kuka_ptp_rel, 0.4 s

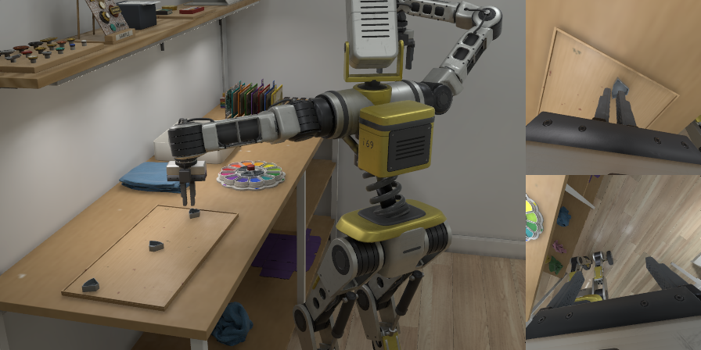R joints -7 128 31 106 -48 97 -149, 340 -317 1154, 0 0 -100, 0 -100 0, 110. L joints 60 88 -75 110 84 -76 -7, 343 429 838, 0 0 -100, -50 -87 0, 12. Torso joints 374. Base. Camera -1305 1032 1588, 83 -43 -36, -47 -88 -2

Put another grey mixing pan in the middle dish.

L: PTP_REL {A1 -1.35, A2 -0.69, A3 -0.88, A4 -0.98, A5 -0.94, A6 2.05, A7 -0.09}
